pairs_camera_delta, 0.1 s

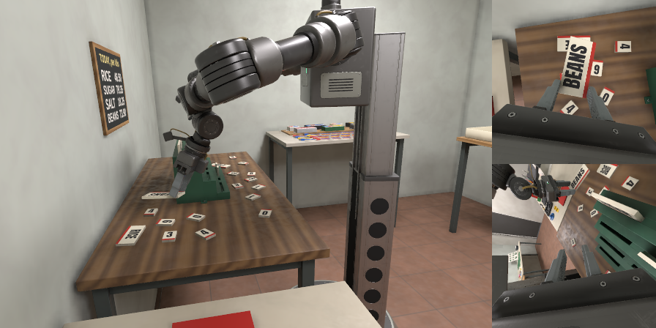R -165 -153 1175, 26 74 -62, -67 61 43, 30. L -193 74 857, -42 88 20, 18 -14 97, 51. Base. Camera 419, -4 -97 -25

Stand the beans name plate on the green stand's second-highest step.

R: position x=+0 y=+0 z=+0 | L: position x=+0 y=-35 z=+33 rotation rx=-2.1 ry=+20.8 rz=+5.7 grip=-8 | base forward=+0 left=+0 turn_left=+0.0
